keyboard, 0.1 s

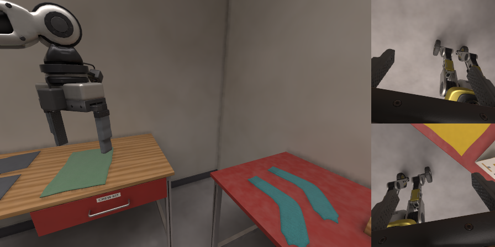R 419 166 137, 0 100 0, 96 0 -29, 110. L -216 132 292, 0 100 0, 96 0 -28, 110. Base. Head 17 17. Camera 568, 0 30 96, 100 0 0

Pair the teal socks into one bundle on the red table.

B 27 0 -0.1
